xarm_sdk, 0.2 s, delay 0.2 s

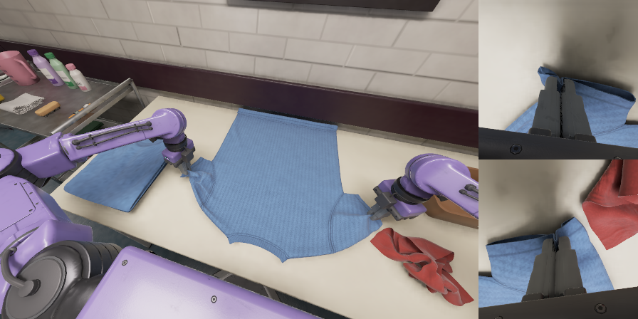R 430 -319 39, -6 0 -100, -91 -41 6, 5. L 411 318 36, -7 0 -100, 97 -23 -6, 6. Base. Head 17 52. Camera 122 22 554, 59 18 -78, 29 -96 0
right.set_servo_cartesian([429.8, -318.8, 39.3, 176.7, 1.4, -65.5])
right.set_gripper_position(42)
left.set_servo_cartesian([411.1, 318.0, 36.2, -176.3, 1.1, 76.8])
left.set_gripper_position(56)
base.move(0.0, 0.0, 0.0)
head.move(17.1, 51.5)

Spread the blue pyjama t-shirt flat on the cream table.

right.set_servo_cartesian([409.9, -328.6, 52.9, 174.6, 2.2, -66.9])
right.set_gripper_position(58)
left.set_servo_cartesian([401.8, 343.7, 42.0, -174.5, 2.1, 70.4])
left.set_gripper_position(64)
base.move(-0.1, 0.0, 0.0)
